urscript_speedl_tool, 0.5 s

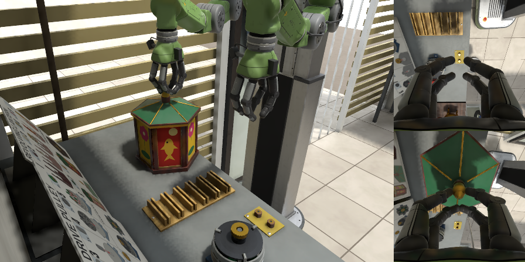R -80 354 872, 0 100 1, 69 -1 72, 21, tips 18 -18 146, 18 18 146, -18 6 142, -18 -6 142. L 137 317 653, 0 100 0, 82 0 57, 15, tips 18 15 146, 18 -16 146, -18 -15 147, -18 15 146. Base. Camera 610, 1 50 87, 100 -1 0

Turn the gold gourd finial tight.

speedl(in_tool([0.018, -0.031, 0.001, 0.00, 0.00, 2.14]), a=5) # right
rq_move(243) # right
set_thumb([0.000, 0.000, 0.000]) # right
set_index([0.000, 0.000, 0.000]) # right
set_middle([0.000, 0.000, 0.000]) # right
set_ring([0.000, 0.000, 0.000]) # right
speedl(in_tool([0.000, 0.000, 0.000, 0.00, 0.00, 0.00]), a=5) # left
rq_move(226) # left
set_thumb([0.000, 0.000, 0.000]) # left
set_index([0.000, 0.000, 0.000]) # left
set_middle([0.000, 0.000, 0.000]) # left
set_ring([0.000, 0.000, 0.000]) # left
set_base([0.000, 0.000, 0.000])
